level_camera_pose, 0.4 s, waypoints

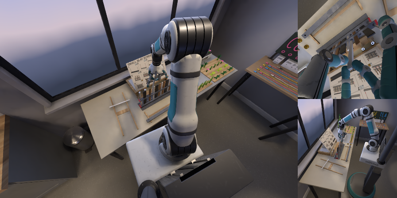R 52 642 616, 0 100 0, -55 0 84, 13, tips 0 -11 142, 89 -29 145, 12 11 145, -12 10 145, -89 -29 145. Base. Camera 1015, 0 83 55, 100 0 0
R513660404500600500445500584013t500500500i500500500m500500500r500500500l500500500 B500500500

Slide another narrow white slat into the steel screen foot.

R512669405500600500445500584000m494499498r505500499l500500501
